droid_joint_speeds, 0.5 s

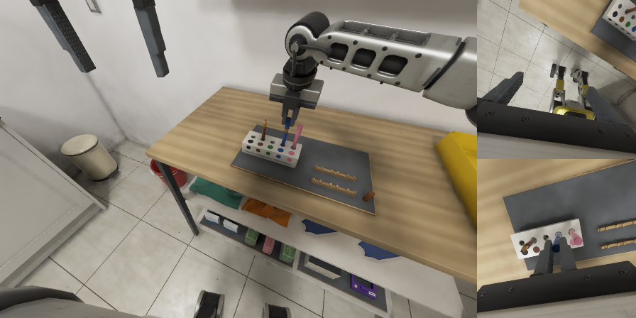R joints 97 16 -91 75 -96 89 -106, 548 -65 146, 20 -6 -98, -27 -96 0, 13. L joints 140 50 -104 104 -53 106 -124, 354 220 339, 0 0 -100, 0 -100 0, 110. Torso joints 407. Base. Camera 119 13 421, 68 11 -73, 16 -99 0

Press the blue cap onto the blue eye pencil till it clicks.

[-0.06, 0.00, -0.03, 0.00, -0.04, -0.06, 0.01, 1.00, -0.01, 0.00, 0.00, -0.01, 0.00, 0.00, -0.01, 0.00, 0.000, 0.000, 0.000, 0.000]
